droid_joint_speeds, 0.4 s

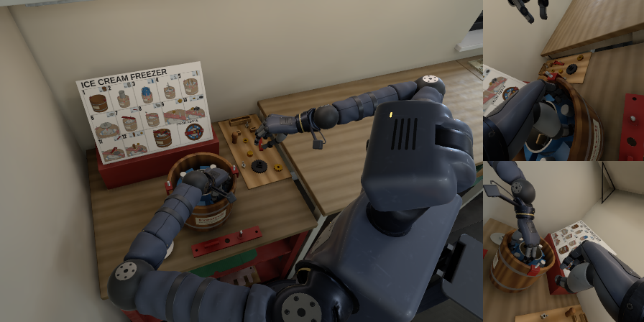R joints 107 84 -121 138 35 -25 52, 450 -200 303, 35 24 -90, 74 52 43, 6, tips 15 32 125, 15 62 126, 6 44 74, -10 40 66, -22 39 59. L joints 76 27 -97 97 81 -39 -7, 487 -40 161, 0 -6 -100, -24 97 -6, 54, tips 15 -13 125, 24 -81 126, 7 -81 125, -10 -40 66, -22 -39 60. Torso joints 732. Base. Camera 105 395 1063, 36 -51 -78, -77 -64 6

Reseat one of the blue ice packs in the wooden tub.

[0.00, 0.00, 0.00, 0.00, 0.00, 0.00, 0.00, 0.93, 0.000, 0.000, 0.000, 0.000, 0.000, 0.000, 0.000, 0.000, 0.000, 0.000, 0.000, 0.000, 0.000, 0.000, 0.000, -0.05, 0.03, 0.06, -0.08, 0.26, 0.01, -0.37, 0.30, 0.000, 0.012, 0.000, 0.000, -0.014, 0.000, 0.000, -0.013, 0.000, 0.000, 0.000, 0.000, 0.000, 0.000, 0.000, 0.000, 0.000, 0.000, 0.000]
